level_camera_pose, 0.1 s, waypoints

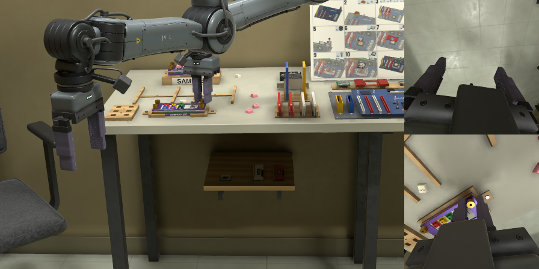R -25 577 1852, 0 100 0, 87 0 -49, 21. L -237 447 1134, 0 100 0, 37 0 93, 94. Base. Camera 616, -2 35 94, 100 5 0
R494644713500600500587500451021 L441612534500600500537500593094 B500500500

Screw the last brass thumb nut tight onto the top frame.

R493644713499600500599501488021
